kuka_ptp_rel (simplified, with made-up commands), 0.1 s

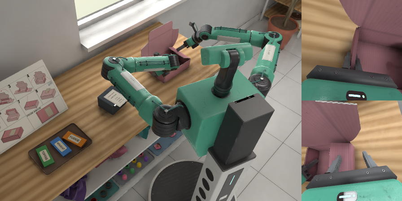R joints 92 53 -96 104 80 -48 32, 682 -210 98, 49 39 -78, 43 -89 -17, 69. L joints 91 15 -105 105 53 -89 114, 599 16 23, 56 18 -81, 32 -95 1, 9. Torso joints 540. Base. Camera -606 701 1293, 59 -33 -74, -43 -90 5

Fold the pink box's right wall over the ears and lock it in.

R: PTP_REL {A1 -0.47, A2 0.18, A3 0.30, A4 -0.43, A5 1.44, A6 0.62, A7 -2.00}
R: GRIP(70.1)
L: GRIP(0.0)
